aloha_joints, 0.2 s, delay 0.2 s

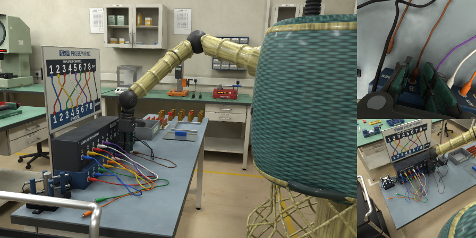R joints 111 40 42 103 -82 -52 53, 748 -243 54, 6 1 -100, -3 100 0, 27. Torso joints 688. Base. Camera 256 945 492, 19 -95 -22, -98 -21 3
[1.938, 0.695, 0.741, 1.795, -1.437, -0.913, 0.920, 0.24, 0.688, 0.000, 0.000, 0.000]

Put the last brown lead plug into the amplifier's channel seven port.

[2.040, 0.731, 0.767, 1.835, -1.369, -1.003, 0.887, 0.24, 0.687, 0.000, 0.000, 0.000]
